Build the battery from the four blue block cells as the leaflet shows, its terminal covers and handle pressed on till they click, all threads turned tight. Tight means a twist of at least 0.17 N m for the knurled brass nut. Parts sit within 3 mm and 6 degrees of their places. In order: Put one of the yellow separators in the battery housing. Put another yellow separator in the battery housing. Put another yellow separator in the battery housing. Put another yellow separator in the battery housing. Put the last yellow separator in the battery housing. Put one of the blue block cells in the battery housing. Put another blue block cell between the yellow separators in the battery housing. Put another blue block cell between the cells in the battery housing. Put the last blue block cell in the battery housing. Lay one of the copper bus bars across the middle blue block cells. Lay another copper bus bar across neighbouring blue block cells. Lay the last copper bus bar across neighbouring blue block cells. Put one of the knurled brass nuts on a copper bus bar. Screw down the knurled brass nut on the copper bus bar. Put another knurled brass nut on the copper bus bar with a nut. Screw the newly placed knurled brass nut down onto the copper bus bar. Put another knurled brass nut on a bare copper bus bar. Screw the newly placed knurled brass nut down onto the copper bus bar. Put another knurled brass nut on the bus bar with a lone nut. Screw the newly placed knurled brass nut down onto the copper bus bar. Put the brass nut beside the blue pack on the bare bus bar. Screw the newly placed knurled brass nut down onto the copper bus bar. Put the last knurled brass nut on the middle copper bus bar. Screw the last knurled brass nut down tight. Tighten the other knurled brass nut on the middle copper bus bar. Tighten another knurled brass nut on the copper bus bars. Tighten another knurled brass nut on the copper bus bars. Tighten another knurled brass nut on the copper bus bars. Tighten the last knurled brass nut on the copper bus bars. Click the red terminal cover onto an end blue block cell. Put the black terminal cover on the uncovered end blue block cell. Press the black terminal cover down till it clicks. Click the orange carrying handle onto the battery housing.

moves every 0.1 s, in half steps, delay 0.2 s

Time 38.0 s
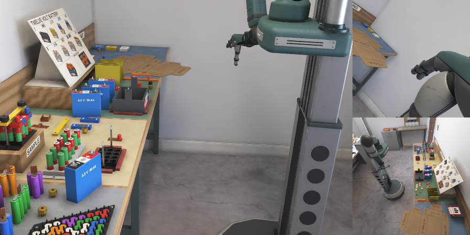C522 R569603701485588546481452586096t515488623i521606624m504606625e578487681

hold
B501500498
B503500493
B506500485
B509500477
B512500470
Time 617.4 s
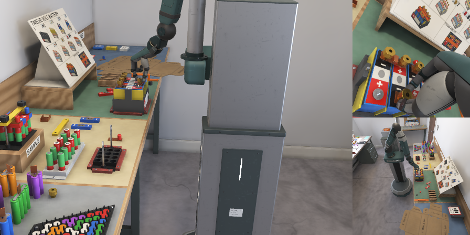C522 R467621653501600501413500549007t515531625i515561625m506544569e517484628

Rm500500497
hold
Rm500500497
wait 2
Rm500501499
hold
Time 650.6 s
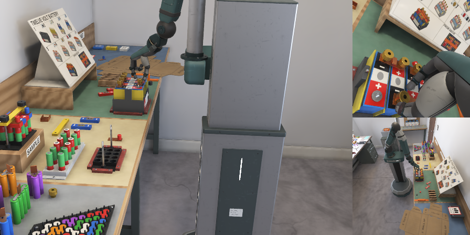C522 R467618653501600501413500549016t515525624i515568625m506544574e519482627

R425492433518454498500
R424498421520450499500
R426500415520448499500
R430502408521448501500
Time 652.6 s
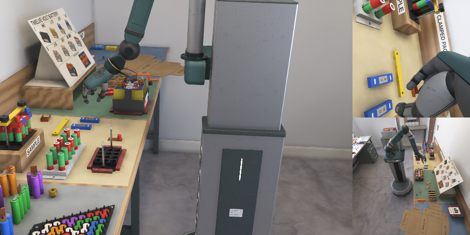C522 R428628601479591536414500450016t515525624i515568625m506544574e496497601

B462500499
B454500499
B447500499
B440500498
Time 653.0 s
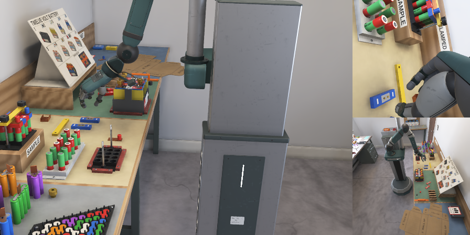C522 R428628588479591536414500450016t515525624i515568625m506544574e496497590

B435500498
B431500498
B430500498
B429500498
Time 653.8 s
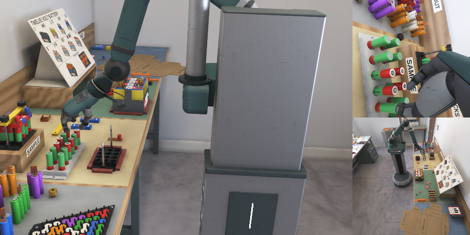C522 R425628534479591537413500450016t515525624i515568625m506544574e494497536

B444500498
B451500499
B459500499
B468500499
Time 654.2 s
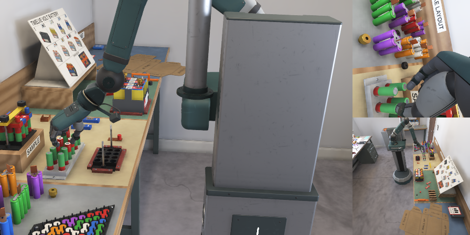C522 R424628510479591537413500451016t515525624i515568625m506544574e492497510

B477500499
B486500500
hold
hold
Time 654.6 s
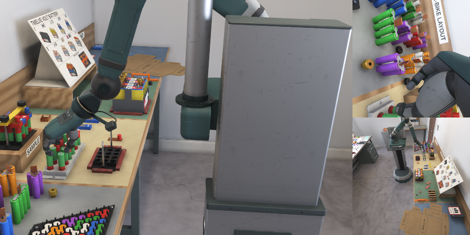C522 R423628497479591537413500451016t515525624i515568625m506544574e492497496

hold
hold
hold
R498504485500496500500
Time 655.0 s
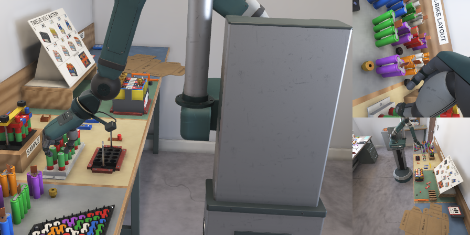C522 R423628497479591537413500451016t515525624i515568625m506544574e492497495

R497508468500492500500
R498512449501488501500
R499514442503486500500
R499514445501486499500
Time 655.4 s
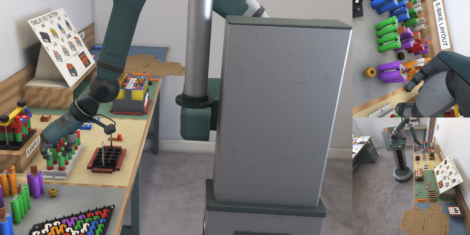C522 R423629492478591536415500448016t515525624i515568625m506544574e491498493

R500510456500490500500
R500506473
R501502487500498500500
hold
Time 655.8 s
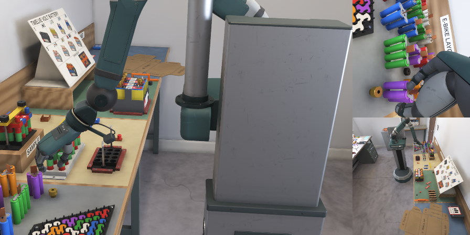C522 R423632482475590535419501441016t515525624i515568625m506544574e490500488

hold
R500520500
R500542500
R501558499
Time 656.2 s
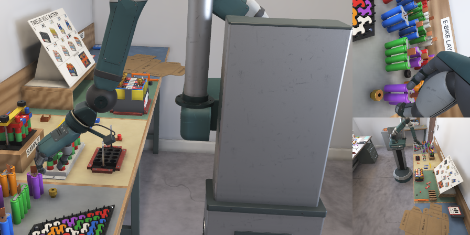C522 R423632482475590535420501440016t515525624i515568625m506544574e489500487

R500556497499500501500
R501536499
hold
R500500500
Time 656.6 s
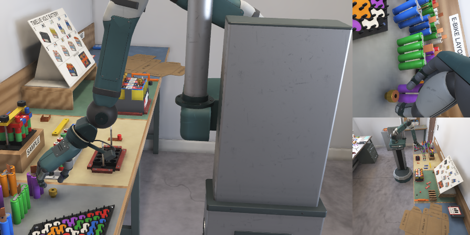C522 R423643481475590535420500441016t515525624i515568625m506544574e484509486

hold
R500502500
R500510500
R500520500
R501526501
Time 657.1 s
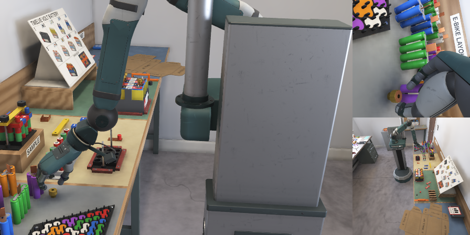C522 R423644481474590535420500441016t515525624i515568625m506544574e483510486

R501524501
R500514500
hold
hold
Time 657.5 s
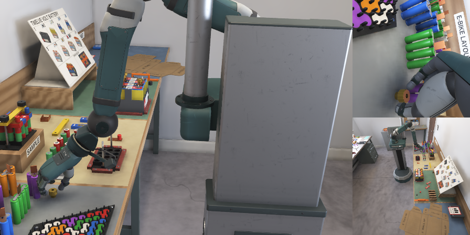C522 R423649482474590535420500441016t515525624i515568625m506544574e481514486

hold
Rt500505500i500496500
hold
Ri500496500
Rt500504500i500496500
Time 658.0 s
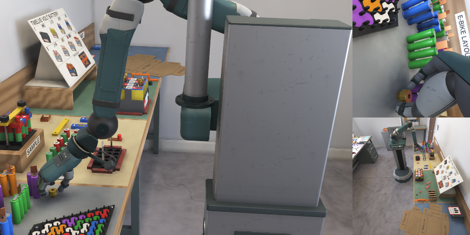C522 R423649481474590535420500441013t515527624i515567625m506544574e481515486

Ri500496500
Rt500501500i500495500
Rt500502499i500497499
Rt501506498i501494498m500500498
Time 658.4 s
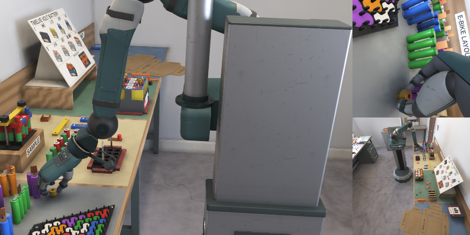C522 R423649481474590535420500441009t515530624i515563626m506544574e481515486

Rt501511497i501492497m500500497
Rm500500497
Ri501491497m500500497
Rm500500497
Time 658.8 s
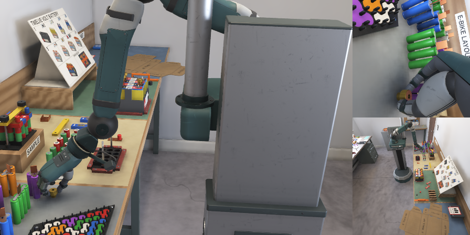C522 R423649481474590535420500441007t515531624i515561625m506544572e481515486

Rm500500497
Rm500500497
hold
R501488501m500500497
R503466503500502500500
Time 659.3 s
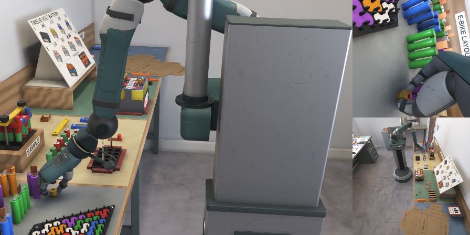C522 R423649481474590535420500441007t515531624i515561625m506544568e481515486

R516458515500504500500m500500497
R539468534500508500500
R544492541500508500500
R531518529
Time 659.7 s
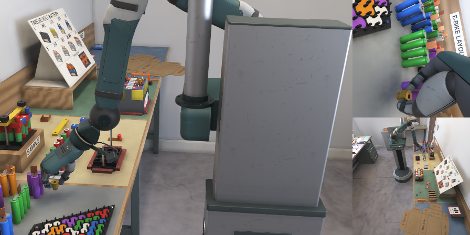C522 R424644483475590535419500441007t515531624i515561625m507544565e483510487

R512532514501502499500
R503534506
R501524501
R503512500
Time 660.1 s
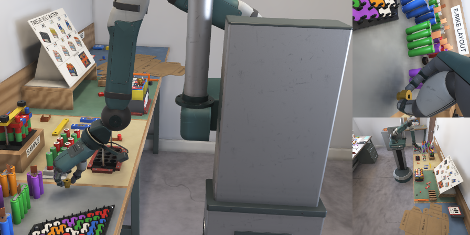C522 R430647488476590536417500445007t515531624i515561625m507544564e483510490

hold
R500500500
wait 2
Rt501508498i501494498m500501499
Rt500503499i500498499m500500499
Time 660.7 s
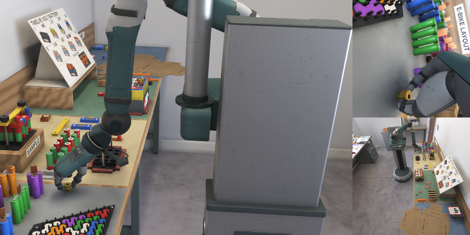C522 R430649489477590536417500445007t515531624i515561625m507544564e481513490

Rt500499500i500501500m500499500
Rt500496500i500503500m500499501
Rt500495500i500504500m500500501
Rt500493500i500507500m500500502
Rt500495500m500499506
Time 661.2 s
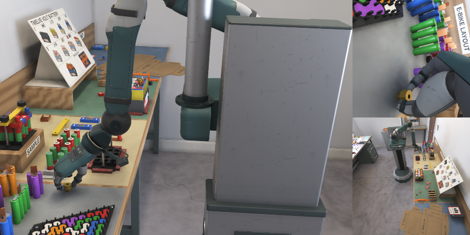C522 R430649489477590536417500445010t515529624i515563625m507544563e481513490

Rm500499507
Ri500502500m500500506
Rm500501505
hold
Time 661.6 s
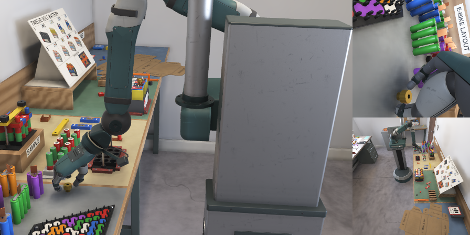C522 R430649489477590536417500445019t515523624i515570625m507543569e481513490

hold
R500484500496504499500
R499468501491512497500
R497470503481522494500
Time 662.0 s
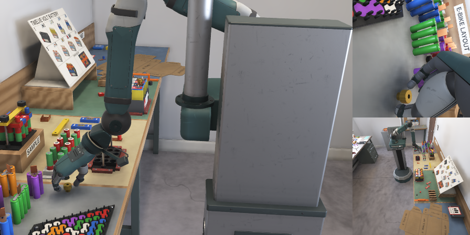C522 R430649489477590536417500445020t515522624i515571625m507544574e481513490

R499482504473534491500
R496492504467542491500
R496496507466544490500
R496496507469542490500
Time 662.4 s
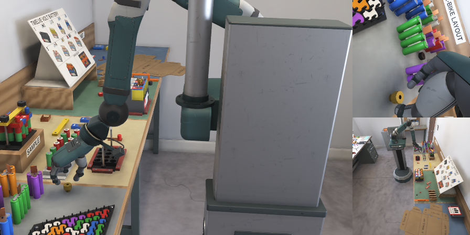C522 R430644489485595527409498458020t515522624i515571625m507544574e484508491

R497498506473538491500
R499498504479530494500
R500500503484522496500
R500500503491512497500
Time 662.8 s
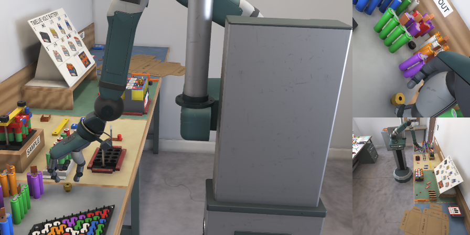C522 R430644489497600507401498488020t515522624i515571625m507544574e485507493

hold
hold
hold
hold
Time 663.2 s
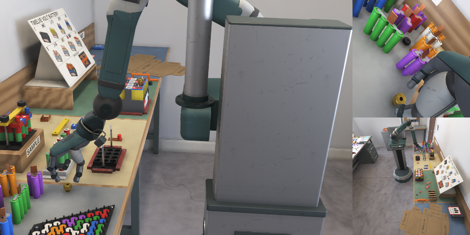C522 R430644489500600500400500498020t515522624i515571625m507544574e485507494

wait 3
R501510501
R503522500
R503526500
R500522500
R500514500
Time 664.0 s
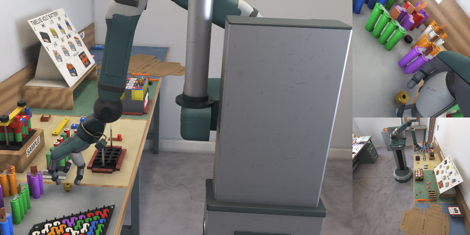C522 R430647489500600500400500498020t515522624i515571625m507544574e483509494

hold
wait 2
Rt500504500i500497500
hold
Ri500496500
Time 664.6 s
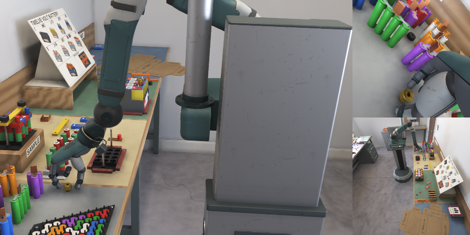C522 R430649489500600500400500498020t515522624i515571625m507544574e482511494

Rt500503500i500497500
Rt500503500i500497500
Ri500497500
Rt500503500i500497500
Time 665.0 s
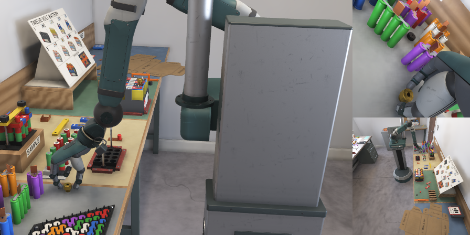C522 R430649489500600500400500498014t515526624i515567625m507544574e482511494

Rt500503500i500496500
Rt500503500i500496500
Rt500499500i500499500
Rt500504499i500496499m500500499
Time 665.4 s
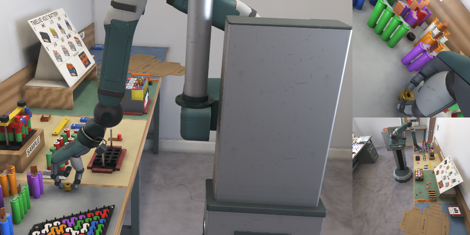C522 R430649489500600500400500498010t515529624i515564625m507544574e482511494

Rt501508498i501493498m500500497
Rt501510497i501492497
Rt501511497i501491497m500500497
Rt501510498m500500497
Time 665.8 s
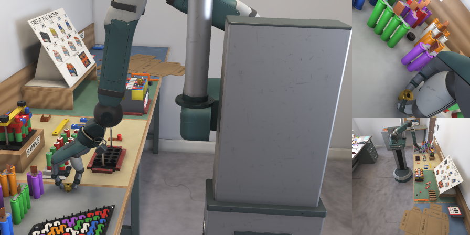C522 R430649489500600500400500498008t515530624i515563625m507544572e482511494

Rt501508498i501493498m500500497
Rt501504499i501496499m500500497
R501488501t500503499i500497499m500500497
R501468501
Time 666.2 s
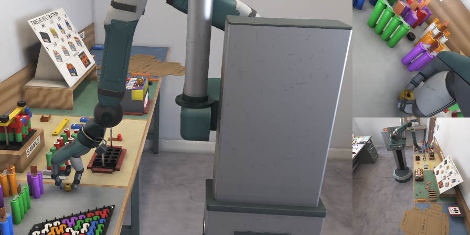C522 R430649489500600500400500498007t515531624i515563625m507544568e482511494

R500444511500504500500
R500426527500506500500t501504499
R499414545500510500500
R499410557500512500500
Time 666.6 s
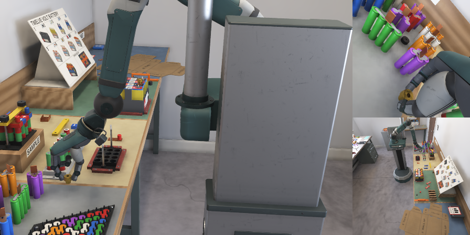C522 R430641491500600500400500500008t515530624i515563625m507544566e485506494

R501408569500516500500t501505499m499500501
R506408582500518500500t501506499i501495499
R509422596501522499500t501507499i501494499m500500499
R515444613500524497500t501508498i501493498m500500498
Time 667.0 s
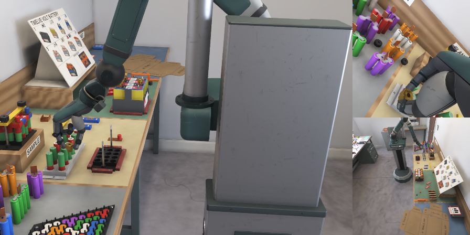C522 R430622503499600500400499510008t515531624i515563625m506544566e496492500

R521468624501528499500i501491498m500500497
R527486629500528500500t501509497i501490497m500501498
R537498627500530500500
R543500627500528500500
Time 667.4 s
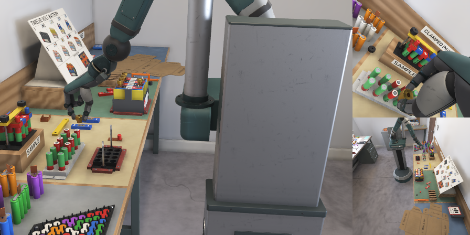C522 R434612526500600500404500528007t515531624i515563625m506544564e507484508

R550500626503528500500m500500499
R557502624503528500500
R564502619500530500500
R569502616500530500500
